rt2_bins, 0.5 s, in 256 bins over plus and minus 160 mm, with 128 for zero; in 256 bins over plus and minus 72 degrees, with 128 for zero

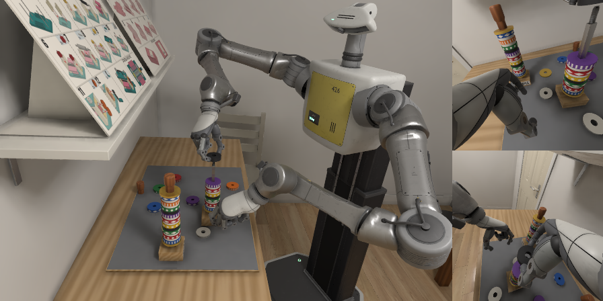R 550 6 1118, -20 27 -94, 85 53 -3, 28, tips 14 19 123, 17 78 123, 7 49 68, -11 47 60. L 550 140 965, -8 -33 -94, -99 13 4, 39, tips 13 -13 128, 16 -89 129, 7 -47 80, -11 -43 71. Base. Camera 882 816 1569, -38 -82 -44, -92 40 5

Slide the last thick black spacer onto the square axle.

0 128 127 111 128 128 128 224 128 128 128 128 128 128 128 128 128 128 128 128 128 128 128 128 128 128 159 128 128 128 128 128 128 128 128 128 128 128 128 128 128 128
